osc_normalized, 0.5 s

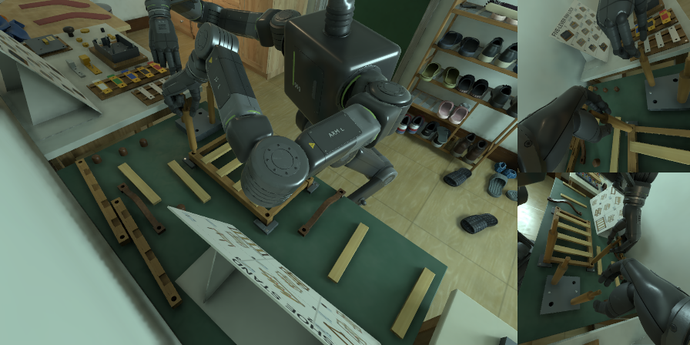R 424 -237 219, 0 0 -100, 14 99 0, 34, tips 14 22 125, 24 71 125, 7 72 125, -10 40 66, -21 39 60. L 440 -58 196, -1 1 -100, -79 61 1, 15, tips 14 -30 125, 25 -60 126, 6 -61 125, -10 -42 59, -22 -40 54. Base. Camera 533 550 635, -32 -58 -75, -91 41 7

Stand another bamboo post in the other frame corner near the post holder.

[-0.003, 0.002, -0.080, 0.000, 0.000, 0.000, 0.29, 0.000, 0.000, 0.000, 0.000, 0.000, 0.000, 0.000, 0.000, 0.000, 0.000, 0.000, 0.000, 0.000, 0.000, 0.000, -0.003, -0.002, 0.000, 0.000, 0.000, 0.000, 0.99, 0.000, 0.000, 0.000, 0.000, 0.000, 0.000, 0.000, 0.000, 0.000, 0.000, 0.000, 0.000, 0.000, 0.000, 0.000, 0.000, 0.000, 0.000]
